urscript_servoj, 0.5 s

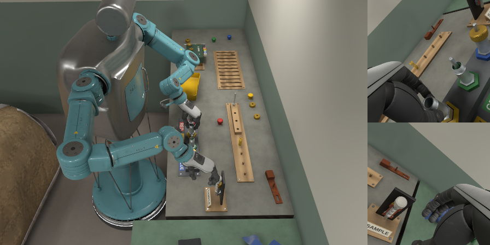R joints 103 75 -98 114 65 -60 46, 508 -360 202, 0 0 -100, 100 0 0, 42, tips 15 18 124, 24 75 126, 7 76 125. L joints 57 15 -80 121 16 -103 82, 389 -9 83, 1 -3 -100, -100 9 -1, 8, tips 16 -30 124, 16 -61 125, 6 -45 63. Torso joints 304. Base. Camera 619 -1015 1139, -18 68 -71, 97 25 -1
servoj([1.7963, 1.3158, -1.7042, 1.9892, 1.1290, -1.0423, 0.8080]) # right
rq_move(143) # right
set_thumb([0.015, 0.018, 0.124]) # right
set_index([0.024, 0.075, 0.126]) # right
set_middle([0.007, 0.076, 0.125]) # right
servoj([0.9890, 0.2666, -1.4043, 2.1127, 0.2707, -1.7996, 1.4352]) # left
rq_move(234) # left
set_thumb([0.016, -0.030, 0.124]) # left
set_index([0.016, -0.061, 0.125]) # left
set_middle([0.006, -0.045, 0.063]) # left
set_torso([0.304])
set_base([0.000, 0.000, 0.0000])

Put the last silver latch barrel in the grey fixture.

servoj([1.7973, 1.3169, -1.7035, 1.9905, 1.1298, -1.0431, 0.8077]) # right
servoj([0.9839, 0.2646, -1.4182, 2.1082, 0.2573, -1.8017, 1.4374]) # left
rq_move(255) # left
set_thumb([0.018, -0.046, 0.119]) # left
set_index([0.018, -0.046, 0.120]) # left
set_base([0.000, 0.000, 0.0001])
